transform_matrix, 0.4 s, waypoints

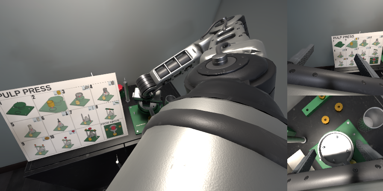R 276 -407 86, 17 -37 -92, -91 -41 0, 108. L 425 150 424, 69 -61 -39, -72 -63 -30, 110. Base. Head -57 47. Camera 83 -67 552, 37 -57 -73, -84 -54 0
right matrix: 0.374 -0.912 0.166 0.276 -0.836 -0.409 -0.366 -0.407 0.402 -0.002 -0.916 0.086; gripper: 0.108
left matrix: 0.065 -0.717 0.694 0.425 -0.486 -0.631 -0.605 0.150 0.872 -0.298 -0.390 0.424; gripper: 0.110
base: 0.000 0.000 0.000
head: -0.998 0.819

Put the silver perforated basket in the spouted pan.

right matrix: 0.351 -0.923 0.159 0.270 -0.842 -0.385 -0.377 -0.403 0.409 -0.002 -0.913 0.113
left matrix: 0.066 -0.717 0.694 0.425 -0.486 -0.630 -0.605 0.150 0.871 -0.298 -0.390 0.423
